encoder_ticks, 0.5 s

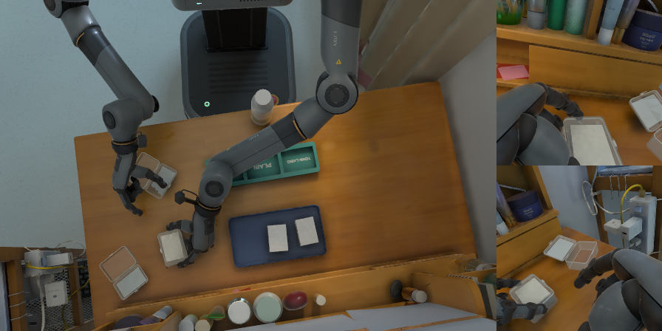R joints -12 43 -22 125 -3 -50 114, 535 -237 74, 51 55 -66, 67 -73 -9, 48, tips 17 3 124, 28 90 125, 6 44 75, -13 40 66. L joints 60 15 -85 66 8 -38 144, 658 -174 29, 19 -70 -69, -94 -33 7, 55, tips 16 2 124, 28 -95 125, 6 -44 70, -13 -40 61. Torso joints 596. Base. Camera 688 4 1449, -16 1 -99, 5 100 0
1916,2538,1798,3468,2014,1474,3344,48,17,3,124,28,90,125,6,44,75,-13,40,66,2731,2213,1079,2804,2134,1611,3682,55,16,2,124,28,-95,125,6,-44,70,-13,-40,61,596,0,0,2048

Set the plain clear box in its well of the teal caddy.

1916,2538,1798,3468,2013,1474,3345,48,17,3,124,28,90,125,6,43,75,-13,40,66,2754,2252,1098,2878,2177,1574,3647,40,18,-12,125,27,-81,126,6,-44,64,-13,-41,58,596,0,0,2048
